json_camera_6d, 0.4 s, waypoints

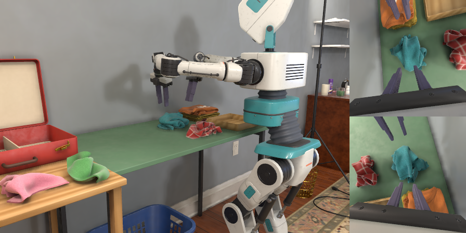R 86 -104 1844, -23 97 0, -39 -9 92, 34. L -64 -77 1710, 7 86 50, 69 32 -65, 42. Base. Camera 421, 0 -98 -20
{"right": {"position": [0.086, -0.104, 1.844], "rotation": [-0.891, -0.214, -0.399, -0.390, -0.089, 0.917], "gripper": 0.034}, "left": {"position": [-0.064, -0.077, 1.710], "rotation": [0.719, -0.390, 0.576, 0.692, 0.321, -0.646], "gripper": 0.042}, "base": [0.000, 0.000, 0.000]}

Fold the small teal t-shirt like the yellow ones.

{"right": {"position": [0.051, -0.058, 1.831], "rotation": [-0.705, -0.264, -0.659, -0.647, -0.142, 0.749], "gripper": 0.031}, "left": {"position": [-0.066, -0.044, 1.782], "rotation": [0.332, -0.539, 0.774, 0.937, 0.092, -0.338], "gripper": 0.042}, "base": [0.000, 0.000, 0.000]}
